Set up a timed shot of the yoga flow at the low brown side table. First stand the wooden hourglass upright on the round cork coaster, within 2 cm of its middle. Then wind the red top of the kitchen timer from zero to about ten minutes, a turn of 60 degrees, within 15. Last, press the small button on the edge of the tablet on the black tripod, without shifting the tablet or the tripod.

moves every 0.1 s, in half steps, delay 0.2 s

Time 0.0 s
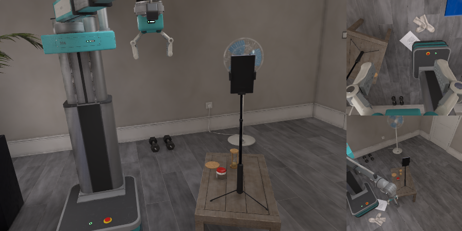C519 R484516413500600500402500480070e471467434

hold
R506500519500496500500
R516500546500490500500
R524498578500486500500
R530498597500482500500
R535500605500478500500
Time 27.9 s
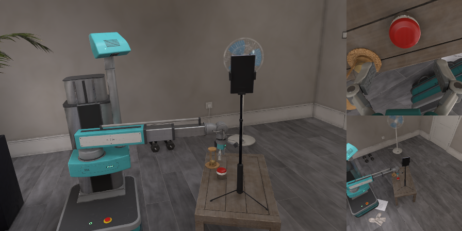C519 R561689610500600500455500411069e536641609

R500442500e500456500
R500442500e500456500
R500442500e500456500
R500442500e500456498
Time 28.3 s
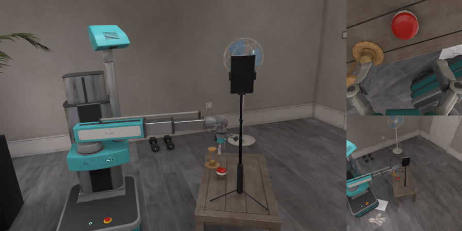C519 R561679610500600500455500411069e536631609

R500440500e500456498
R500444500e500456498
R500442500e500456500
R500442500e500456500
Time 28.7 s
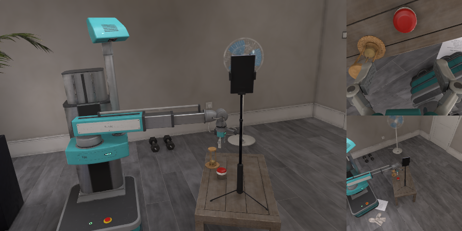C519 R561669610500600500455500411069e536621609

R500442500e500456500
R500440500e500456498
R500440500e500456498
R500440500e500456498
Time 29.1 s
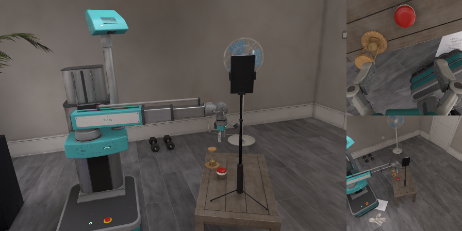C519 R561660610500600500455500411069e536611609

R500442498e500456500
R500442498e500456500
R500442500e500456500
R498442500e500456500
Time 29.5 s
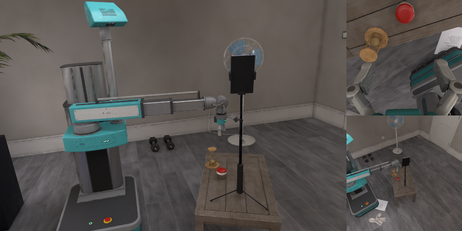C519 R561650610500600500455500411069e536601609

R498440500e500456500
R500442500e500456500
R502442500e502456500
R500442500e500456500
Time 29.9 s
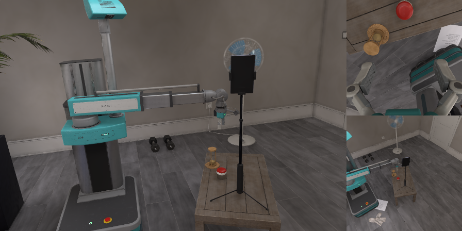C519 R561639610500600500455500411069e535591609

R500442500e500456500
R500442500e500456500
R500444500e500456500
R500446500e500456500
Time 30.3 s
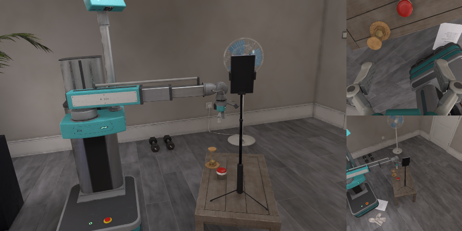C519 R561630610500600500455500411069e536581609

R500452500e500456500
R500460500e500460500
R500470500e500472500
R500482500e500482500
